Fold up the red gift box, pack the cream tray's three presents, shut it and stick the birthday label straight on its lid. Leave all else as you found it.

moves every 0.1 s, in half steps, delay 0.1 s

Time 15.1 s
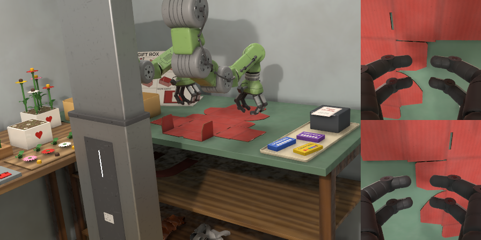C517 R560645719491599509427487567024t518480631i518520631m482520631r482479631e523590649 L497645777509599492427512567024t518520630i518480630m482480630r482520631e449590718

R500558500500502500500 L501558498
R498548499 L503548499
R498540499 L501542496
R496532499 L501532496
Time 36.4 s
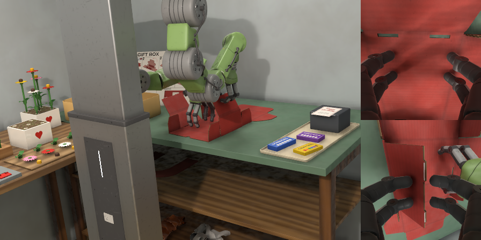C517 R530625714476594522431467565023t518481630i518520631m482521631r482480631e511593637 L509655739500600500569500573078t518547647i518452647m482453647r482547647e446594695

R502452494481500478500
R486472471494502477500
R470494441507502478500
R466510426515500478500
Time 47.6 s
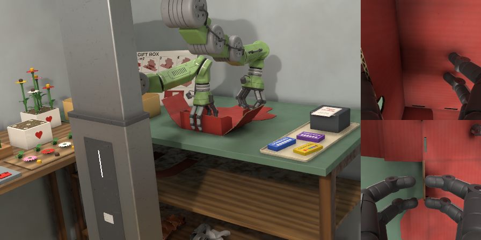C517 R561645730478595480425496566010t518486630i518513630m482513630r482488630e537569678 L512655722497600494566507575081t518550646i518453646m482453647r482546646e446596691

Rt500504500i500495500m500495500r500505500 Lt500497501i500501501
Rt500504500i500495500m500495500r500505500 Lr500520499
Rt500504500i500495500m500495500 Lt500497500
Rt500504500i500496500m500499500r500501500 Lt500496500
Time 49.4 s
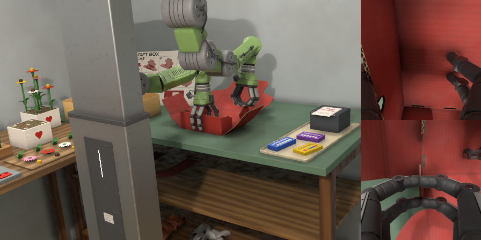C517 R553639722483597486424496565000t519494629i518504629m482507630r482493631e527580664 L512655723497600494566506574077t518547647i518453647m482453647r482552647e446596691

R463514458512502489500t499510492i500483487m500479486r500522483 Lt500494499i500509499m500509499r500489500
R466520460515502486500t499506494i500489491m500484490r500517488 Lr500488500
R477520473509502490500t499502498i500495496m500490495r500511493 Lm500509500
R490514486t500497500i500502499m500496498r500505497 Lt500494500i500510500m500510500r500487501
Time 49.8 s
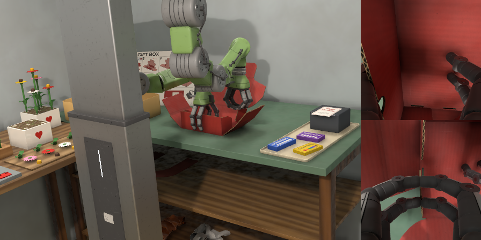C517 R546639714493600498424496565000t518494629i518504629m482507630r482493631e516591648 L512655723497600494567506574075t518545646i518454646m482454647r482553646e446596691

Rt500497501i500503501m500496499r500503498 Lt500497500i500507500m500507500r500489501
Lt500499500i500505500m500505500r500491501
Rt500501499i500499499m500493497r500506497 Lt500501500i500503500m500503500r500494501
R491510492492502509500t500508494i500488492m500484490r500516490 Li500502500m500502500
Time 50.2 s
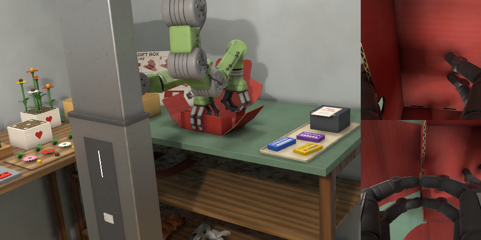C517 R545640713495600499424496565000t518491630i518506629m482508630r482493630e515592646 L512655723497600495566506574073t518543646i518454646m482454647r482553645e446596691

R481514482483504515500t500514490i500480484m500477483r500523482 Li500501500m500501500r500495501
R479518478479504517500i500482486r500524482 Lt500502501r500496502
R483520479480502515500t500508495i500488492m500481488r500519487 Li500501501
R488518482487502513500t500503498i500494496m500487493r500513492 Lt500503501
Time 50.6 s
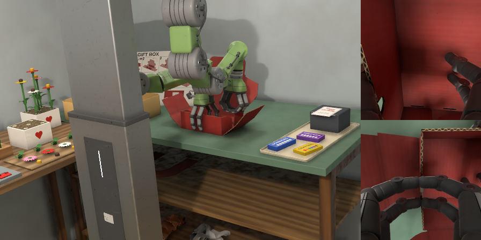C517 R541642710486599490426496567000t518494627i518504627m482508629r482493630e516590648 L512655723497600494566506574074t518543646i518453646m482453646r482553645e446596691

R492516487492502509500t500499501i500500499m500492497r500507496 Li500501500m500501500r500497501
R496516492t500496502i500504502m500497499r500504498
R499516494
R501514498r500504498 L489508495
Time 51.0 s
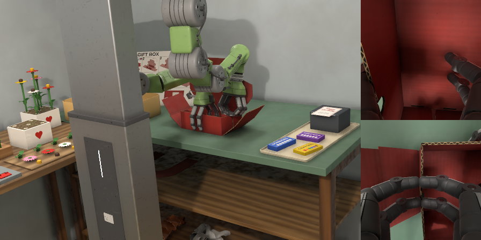C517 R539644707480597485426496567000t518492629i518506628m482508630r482493631e517589649 L512655723497600495566506575075t518544646i518453646m482453646r482553646e446596691

Rt500504497i500495497m500489495r500510494 L487488491
R501510498t500512493i500486491m500481488r500519487 L488454492t500499500i500502500m500502500r500493501
Rt500516490i500480486m500475482r500524481 L492416497498498503500t500495500i500506500m500506500r500492501
Rt501513492i500482489m500476483r500523482 L486404503498488503500t500491500i500512500m500512500r500487500
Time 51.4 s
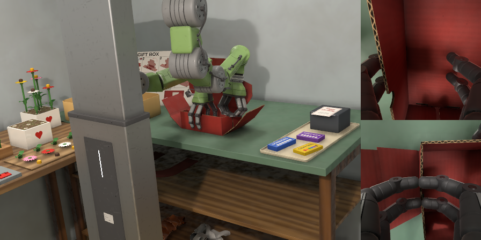C517 R539645707480597485426496568000t518492628i518504626m482508629r482494630e517589648 L510651722495600493566509575076t518546647i518454646m482454646r482550646e446594691

Rt501513492i500481488m500475483r500524481 L479406510497478501500t500498499i500502499m500502499r500497500
Rm500475482 L469414525496464499500t500497493i500503493m500503493r500495494
Rt500513492i500480487 L460422538494452498500t500498492i500502491m500502491r500496491
L452434550494442498500t500493488i500507486m500507486r500490485
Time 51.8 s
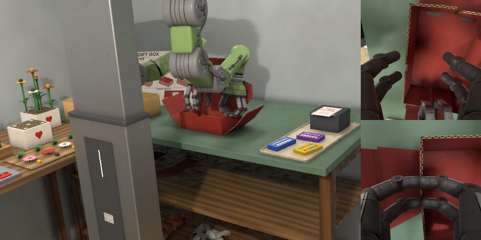C517 R539645707480597484426496567000t519494627i518505627m482508630r482494630e517589649 L506631724496599491553510584064t518541645i518461645m482460645r482542646e444586692

L447448556494436498500t500496493i500504492m500504492r500495492
R499510494498502499500t499513492i500479486e499508497 L445468564496436499500t500492492i500503493m500503493r500496493e478466512
Re498502499 L443484570497436498500t500493496i500505497m500505497r500495497e479472513
L441498576495436497500t500494497r500490497e483494518
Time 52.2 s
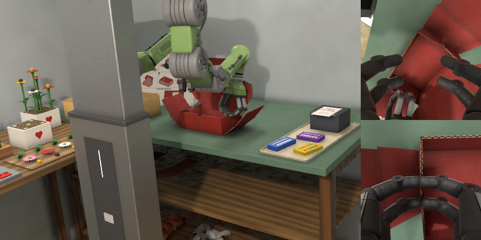C517 R539644707480597484426496567000t519494628i518505627m482508630r482494630e517589649 L495619737504599486510513599050t518534634i518467633m482467633r482533633e440579694

L440510578495436497500t500496499i500506500m500506500r500495499e487508523
L439512579497436498500t500494500i500509500m500510500r500494500e486506524
L441510581497436498500t500493500i500506500m500506500r500494500e488506528
L442512579497436498500t500490500i500510500m500510500r500489500e489510534
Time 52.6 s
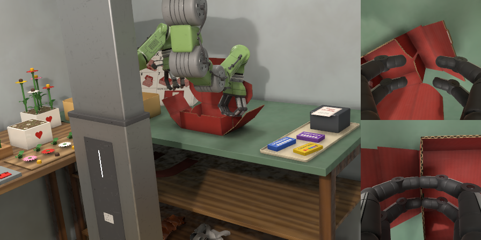C517 R539644708480597484426496567000t518494628i518504627m482508630r482494630e517589649 L483620754514598486462518591037t518526631i518474631m482474631r482526631e436579699

Re499506497 L442512575497438498500t500492500i500505500m500505500r500495500e489518534
L461508551498458499500i500505500m500505500r500495500
L485502519502484501500t500501500i500504500m500504500r500497500
Lt500500499
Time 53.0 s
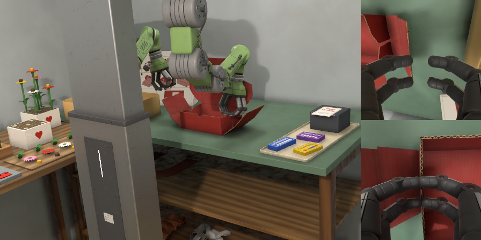C517 R539644708480597484426496567000t518494628i518504628m482508630r482494630e517589649 L472623770521597490429522566019t518516631i518482631m482482631r482518631e434582706

Lt500502499i500502499m500502499r500498499
Lt500497498i500506497m500506497r500493497
L501498498500500500500t500498500i500501500m500501500r500499500
L497506501t500498500i500504499m500504499r500496499
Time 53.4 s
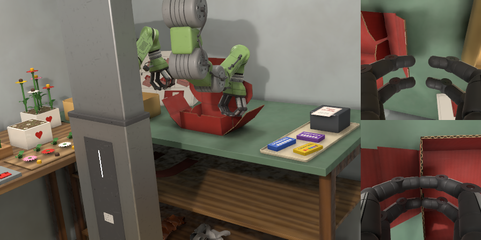C517 R539644708480597484426496567000t518494628i518504628m482508630r482494630e517589649 L472623770520598491428521566016t518517630i518485630m482485630r482515630e434582706

L487522508502498501500t500500501i500498501m500498501r500503501
L483538510503498502500t500500501i500498501
L493546503
L504546493
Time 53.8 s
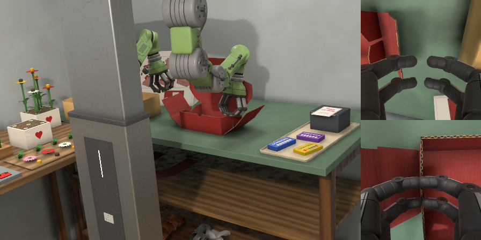C517 R539644708480597484426496567000t518494628i518504628m482508630r482494630e517589649 L470628772519598492427520565013t518515630i518486630m482486630r482514630e433584706

L512538486498500499500
L521528480496500495500t500502500i500498500m500497500r500502500
L532516471493500493500
L541506460493500493500t500504500i500493501m500496500r500504500
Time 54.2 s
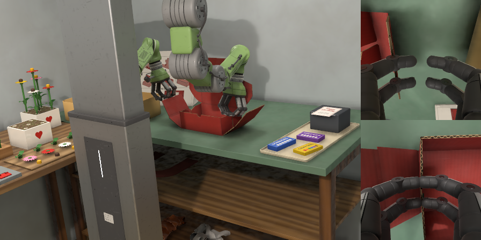C517 R539644708480597484426496567000t518494628i518504628m482508630r482494630e517589649 L472636770521597491427522565013t518515631i518487630m482485630r482515630e433588704

L551496453494500494500t500504500i500491502m500496501
L560490447i500490502r500503500
L566486441499500497500t500504500i500489502m500495500r500505500
L564488442m500497500r500503500
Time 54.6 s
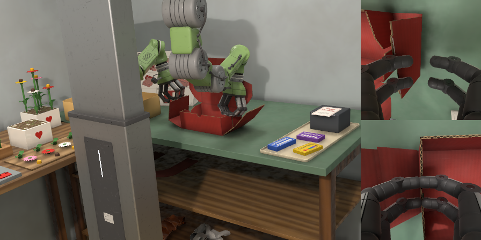C517 R539644708480597484426496567000t518494628i518504628m482508630r482494630e517589649 L483635760525596487428527564023t518520631i518480630m482481631r482519630e434590700

L557496447498500499500t500505500i500491501m500495500r500505500
L549504456495500497500t500503500i500495501m500497500r500503500
L538514465490500493500t500504500i500494500m500495500r500505500
L528522473487502491500i500497500m500497500
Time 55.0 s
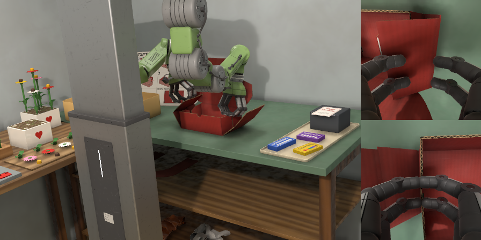C517 R539644708480597484426496567000t518494628i518504628m482508630r482494630e517589649 L495635749526595486428529563038t518524631i518471631m482476631r482524630e436592697

L520530482488502489500
L515532486490500491500i500501500r500501500
L511530488494500494500i500502500
L508530488500500500500t500505504i500503500
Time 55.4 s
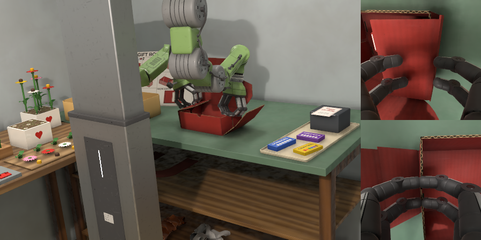C517 R539644708480597484426496567000t518494628i518504628m482508630r482494630e517589649 L501639745532592477431539561039t518523627i518468631m482473631r482527631e437594697

L506522494509500508500i500504500e501498491
L502520497516500516500
L502522497519500522500i500503500
L502524497521500526500m500499501
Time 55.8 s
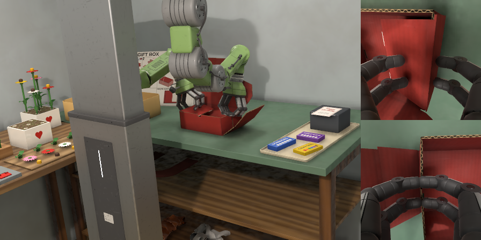C517 R539644708480597484426496567000t518494628i518504628m482508630r482494630e517589649 L502645743527595482429532563040t518527631i518471631m482473630r482527631e437595695

L501526498524500526500i500502500
L499532497521500522500
L498538499514500515500i500502500
L499534502507500507500t500496500i500501500m500505500r500496500
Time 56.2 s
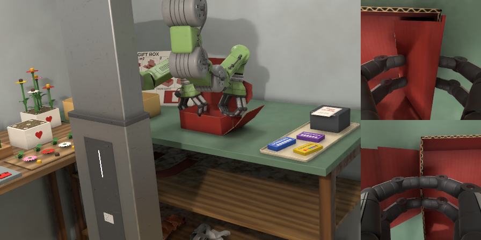C517 R539644707480597484426496567000t518494628i518504628m482508630r482494630e517589649 L502651743509600497425509566039t518527631i518472630m482473631r482527631e439595693

L499520502t500495500i500500501r500495500
L496506502502500501500i500499500m500501500r500495500
L494502501t500500499i500504499m500503499r500497499
L496502502t500494496i500515494m500514493r500488494
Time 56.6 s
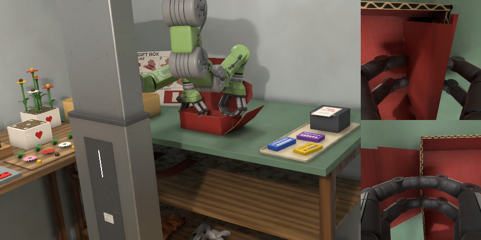C517 R539644707480597484426496567000t518494628i518504628m482508630r482494630e517589649 L501656744505600500425504566035t518524631i518472631m482475631r482524631e440596693

L496502502t500488493i500524488m500524487r500480488
L496502502t500485492i500524486m500525485r500478486
L496500502t500489494i500518490m500519489r500480488
L497498501t500491496i500512494m500513493r500482490
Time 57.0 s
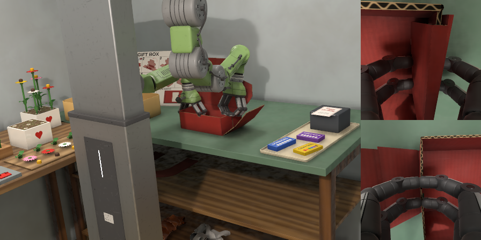C517 R539644708480597484426496567000t518494628i518504628m482508630r482494630e517589649 L500657745505600500425503566017t518518627i518485626m482485626r482517627e439597693

L501496498t500489496i500509499m500511498r500480490
L500498500
L500500500i500510498
L499504502t500490494i500511496m500512494r500481487
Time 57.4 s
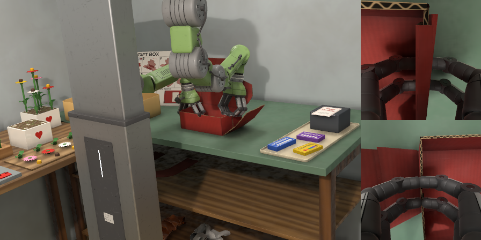C517 R539644707480597484426496567000t518494628i518504628m482508630r482494630e517589649 L499657745505600500425503566006t518513627i518491625m482491625r482513628e439597693

L500506500i500511495m500513493r500481486
L500506500t500494497i500507497m500508496r500488493
Lt500499499i500502499m500502499r500498499
Lt500501500i500499500m500499500r500501500
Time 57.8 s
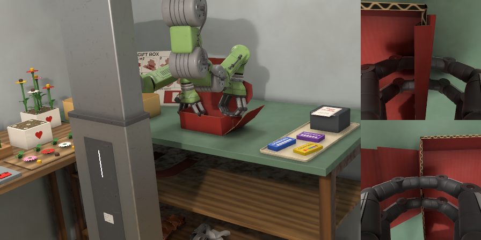C517 R539644707480597484426496567000t518494628i518504628m482508630r482494630e517589649 L499657745505600501425504566006t518512627i518491625m482491626r482512628e439597693

L500504500t500502500r500502500
Lt500503500i500498500m500498500r500503500
L500500500t500503500i500497500m500497500r500503500
L500484500499500502500t500506501i500493502m500493502r500506501
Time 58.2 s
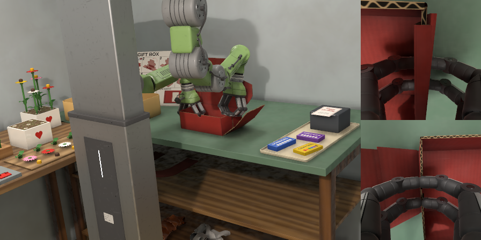C517 R539644707480597484426496567000t518494628i518504628m482508630r482494630e517589649 L499657745505600501425503566009t518514627i518489625m482489626r482514628e439597693

L500450500496500502500t500505502i500492504m500492503r500505502
L500422500495500504500t500504503i500493504m500493504r500504502
L498406499
L497416501i500497502m500497502r500502501
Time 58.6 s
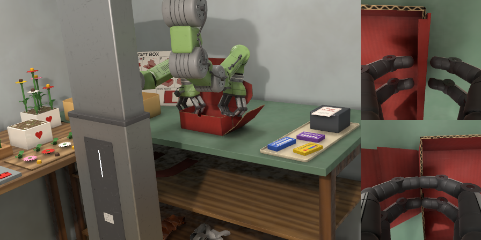C517 R539644707480597484426496567000t518494628i518504628m482508630r482494630e517589649 L499648745503600499425504566022t518520629i518482628m482482628r482519629e441594695

L490454508
L484490513
L485508512
L489510509
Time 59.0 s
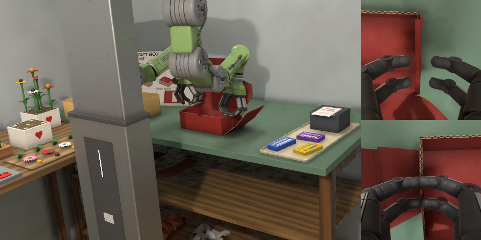C517 R539644707480597484426496567000t518494628i518504628m482508630r482494630e517589649 L497637747503600498425504566025t518521630i518479630m482479630r482521630e441590696

hold
hold
hold
L498510499
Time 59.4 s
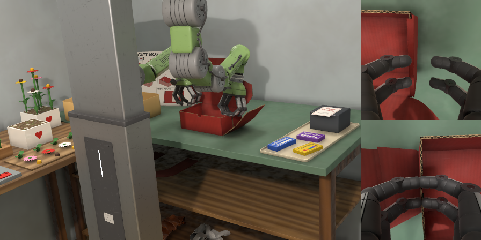C517 R539644707480597484426496567000t518494628i518504628m482508630r482494630e517589649 L496638748503600498425504566025t518521630i518479630m482479630r482521630e441590696

L498520499
L498520499
L498516499
L498518499
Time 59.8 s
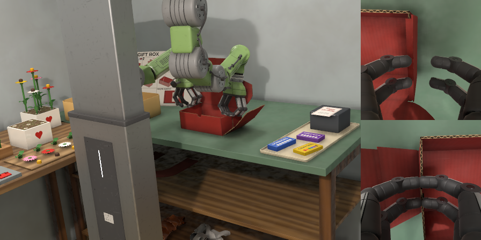C517 R539644707480597484426496567000t518494628i518504628m482508630r482494630e517589649 L496641748503600498425504566025t518521630i518480629m482480629r482521630e440591696

Rt500510494i500484490m500480487r500519487 L497522501m500498502
R498506496t500504498i500494497m500492496r500507496 Li500498504m500498503
R498502496t500499500i500500501m500500501r500499500 Li500497505m500497504
Rt500499500i500501500m500501500 L494512501i500496506m500496505
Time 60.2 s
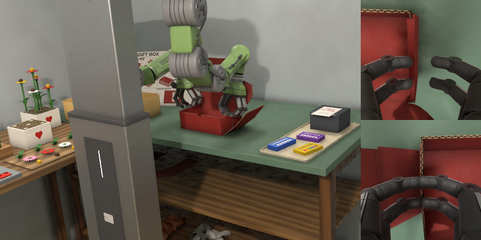C517 R539644707480597484426496567000t518494628i518504628m482508630r482494631e517589649 L496641748504600498425504566024t518521630i518481627m482481627r482521630e440592696

R498496499t500500499i500499500m500501500r500500499 L494508501m500496506
R503464495507500497500t500500499i500501500r500499500 L496508499i500495506
R510426492515500496500t500499499i500502500m500502500r500498500 Li500495506m500496505
R521412487519502496500t500492501i500510501m500508500r500490500 Lm500496505
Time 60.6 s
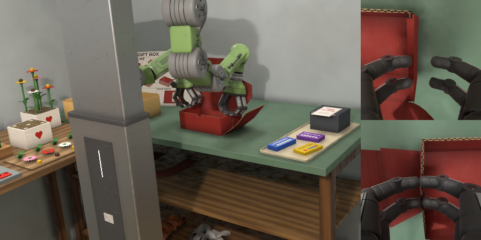C517 R539641706481597486426495567000t518492629i518505628m482509630r482493630e516588647 L496641748504600498425504566024t518521630i518480629m482480629r482521630e440591696

R533418479519502496500t500496501i500505501m500503500r500496500 Li500495505
R549434470517500497500t501492502i500510502m500507501r500492500 Lm500496504
R561454459517500497500t501497501i500504501m500502500r500497500 Li500494505m500495504
R569478448518502495500t501495501i500506501m500504500r500495500
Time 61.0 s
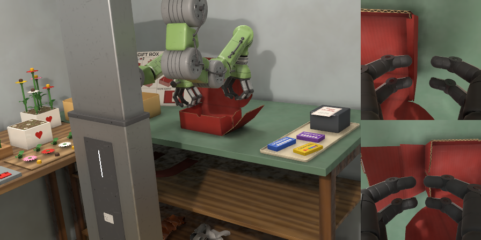C517 R546623702484599501427488567010t518486629i518512629m482514630r482487630e516583640 L496640748504600498425504566025t518521630i518480630m482480631r482521630e440591696

R572498440518502495500t500501501i500500501m500499500r500501500
R575510435518500495500r500501500
R571516437515500496500 Li500494504
R545510463508500496500 Lm500495503
